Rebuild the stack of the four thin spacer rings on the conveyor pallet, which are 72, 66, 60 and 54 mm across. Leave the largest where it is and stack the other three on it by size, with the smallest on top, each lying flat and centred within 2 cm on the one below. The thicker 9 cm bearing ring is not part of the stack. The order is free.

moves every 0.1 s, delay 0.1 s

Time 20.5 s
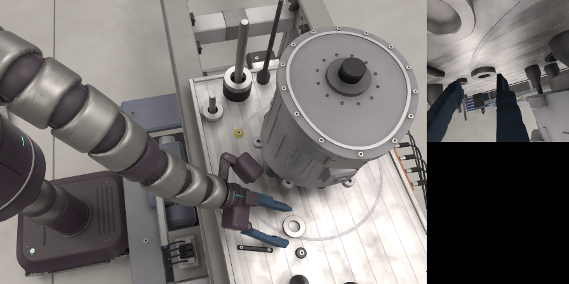C567 R552720297581559494514491599072e457625310

R509503502
R510505501
R511503500
R512502499
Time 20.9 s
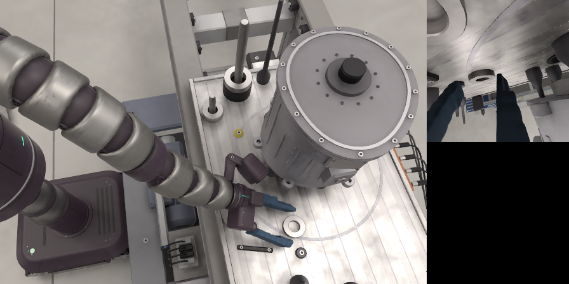C567 R556723298580559494513491599072e459628312

R511502500
R509503500
R508503501
R505501500
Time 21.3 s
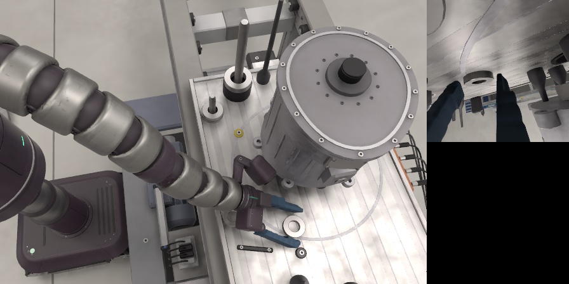C567 R561725297581559494514491599072e462632312

R501498500
hold
hold
hold
hold
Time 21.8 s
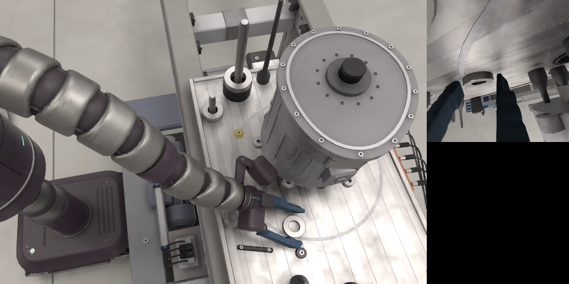C567 R562725297581559494514491599072e462634313

hold
R499497501
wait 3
R499497498500500500494
R499497495500499500473
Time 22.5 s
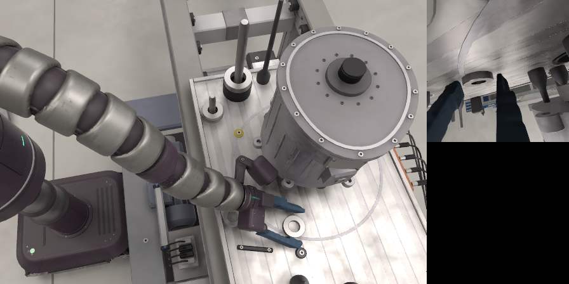C567 R562725297581559494514491599072e462633313

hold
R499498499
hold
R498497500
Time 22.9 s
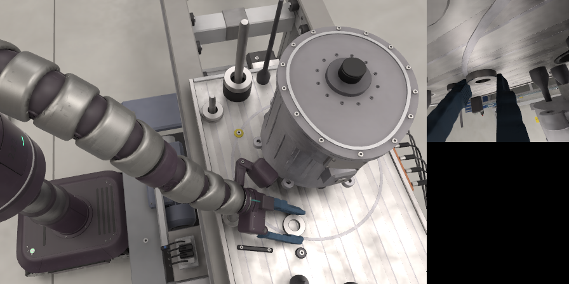C567 R562725296581559495513491599055e462633311

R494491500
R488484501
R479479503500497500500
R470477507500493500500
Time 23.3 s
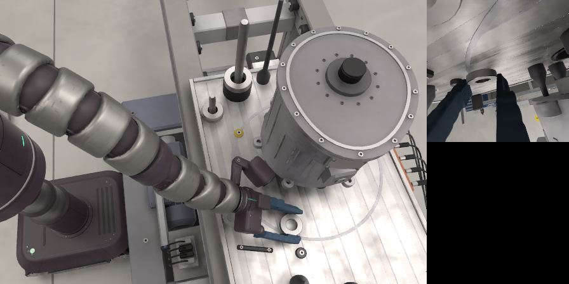C567 R558721296581558495513491599056e461629310

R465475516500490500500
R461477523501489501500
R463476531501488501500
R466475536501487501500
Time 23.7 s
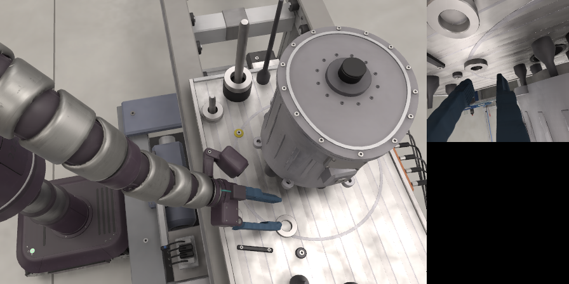C567 R543711303581558504501492600045e451616302

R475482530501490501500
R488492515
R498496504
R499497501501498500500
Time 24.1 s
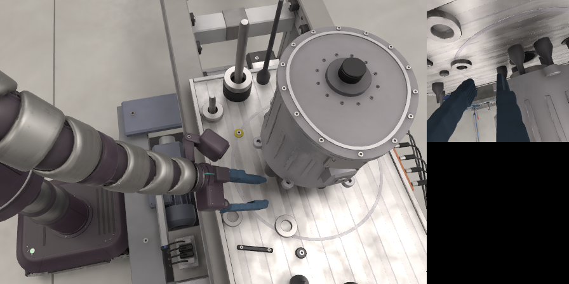C567 R535707313580559512491492599045e444609298

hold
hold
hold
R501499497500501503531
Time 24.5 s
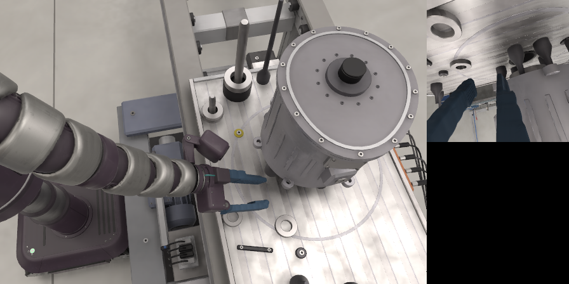C567 R535706313580559513490491599045e444609297

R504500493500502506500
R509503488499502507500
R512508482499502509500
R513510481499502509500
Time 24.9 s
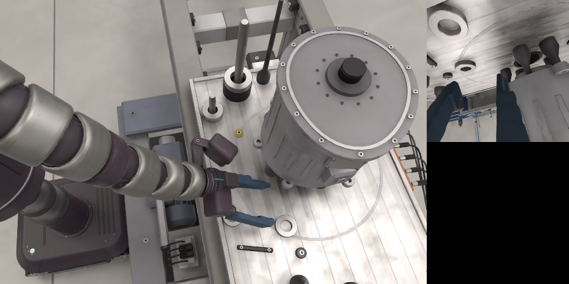C567 R538708308575565511493491599076e448606298

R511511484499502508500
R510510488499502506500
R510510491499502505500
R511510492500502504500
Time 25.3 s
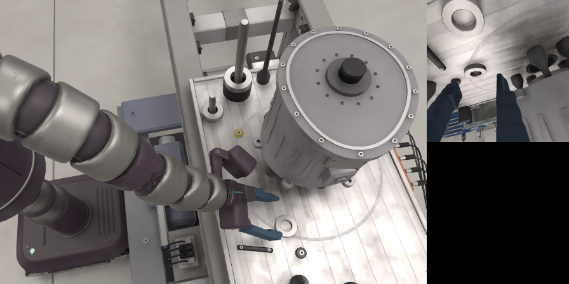C567 R544713301567574509497491600076e457606300

R509511493500502504500
R509510495500501503500
R508504498500501501500
R503501500
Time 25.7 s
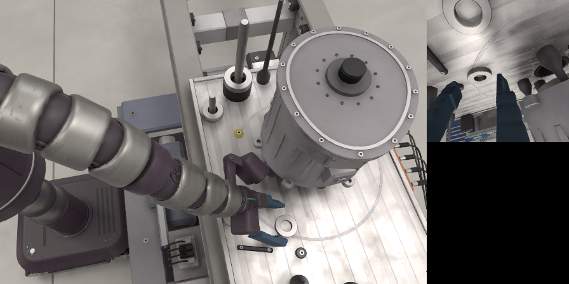C567 R548718298562578508499491600076e461612299

hold
hold
R500498500
hold
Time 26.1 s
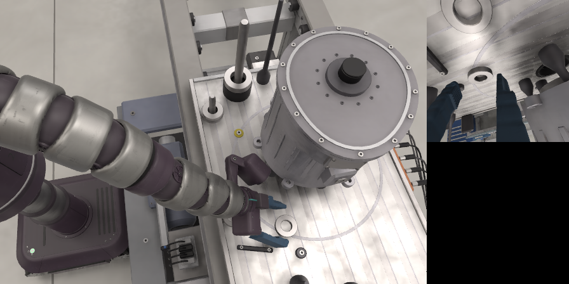C567 R549719298563577507500491600076e461613299

R500500501
R504503499
R508506498
R509507498
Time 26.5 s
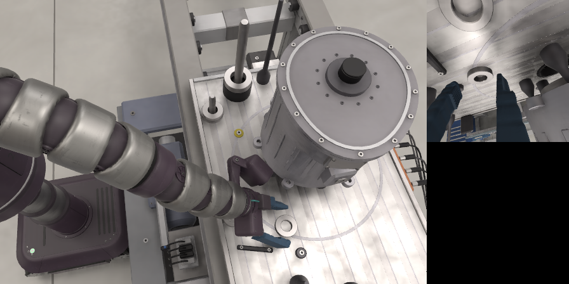C567 R550720297563577508499491600076e462614299

R509506499499500500500
R509505500
R507506500
R507506500
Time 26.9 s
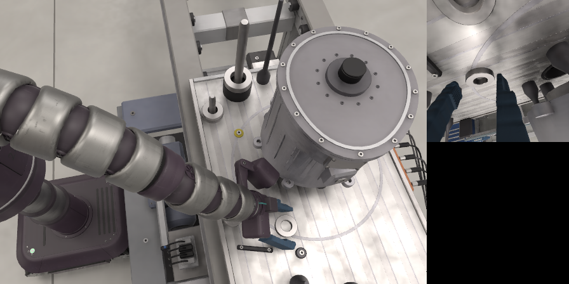C567 R554724297562578508499491600076e464620299

R506503500
hold
hold
hold
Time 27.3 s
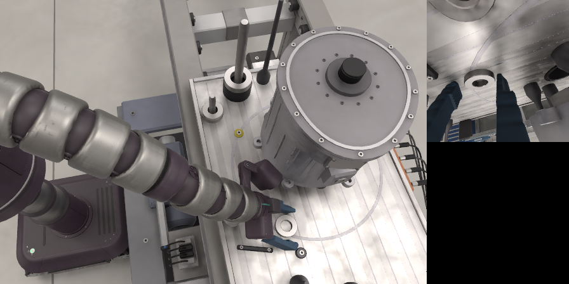C567 R556726297563578507499491600076e465624300

hold
hold
R500498499500500500490
R500498498501500500469
hold
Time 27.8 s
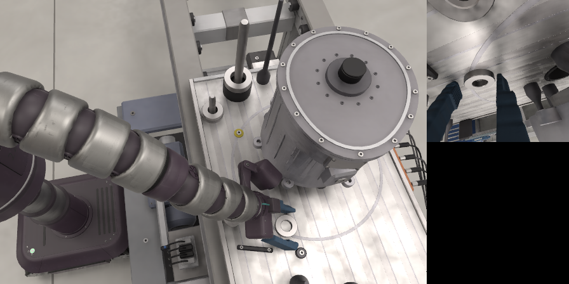C567 R557725296563578507500491600066e465624300

R498499500
hold
R498498501
R495492501
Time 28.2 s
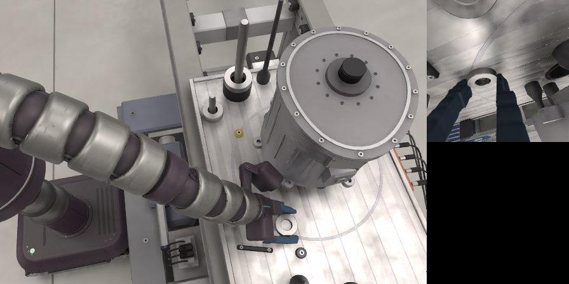C567 R557725296563577508499490600055e465624299

R490484501
R482475505500497499500
R475471509500493500500
R467472518500490501500
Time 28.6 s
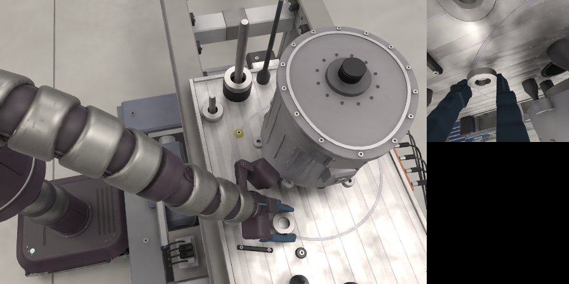C567 R553720296564577508498491600055e463617298

R464470527500489501500
R464474534500490501500
R466477538500490501500
R471479540500490501500
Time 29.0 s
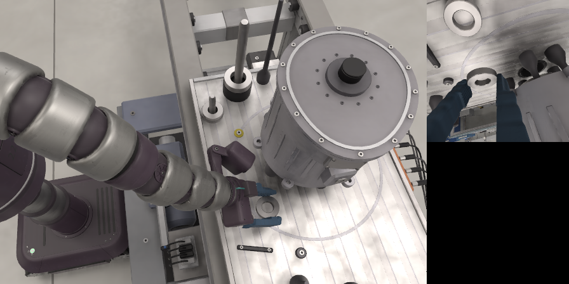C567 R539710307562577517485491598055e456601299

R472481542500490501500
R475482543500490501500
R474486545500490501500
R476486545500491500500e498482529
